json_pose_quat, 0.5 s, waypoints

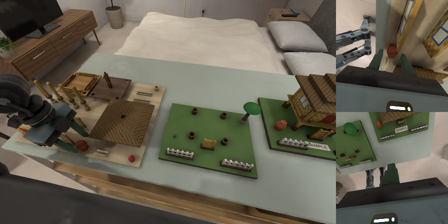R 421 -351 279, 0 -1 -100, -1 -100 1, 0. L 350 332 50, 0 -30 -96, 100 -1 0, 48. Base. Head 12 51. Camera 196 15 465, 61 13 -78, 20 -98 0
{"right": {"position": [0.421, -0.351, 0.279], "rotation": [0.003, 1.000, -0.006, -0.001], "gripper": 0.000}, "left": {"position": [0.350, 0.332, 0.050], "rotation": [0.105, 0.701, 0.697, -0.106], "gripper": 0.048}, "base": [0.000, 0.000, 0.000], "head": [0.201, 0.892]}

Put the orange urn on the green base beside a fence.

{"right": {"rotation": [0.000, 1.000, 0.000, 0.001]}, "left": {"position": [0.350, 0.332, 0.028], "rotation": [0.106, 0.701, 0.697, -0.106]}, "head": [0.192, 0.890]}
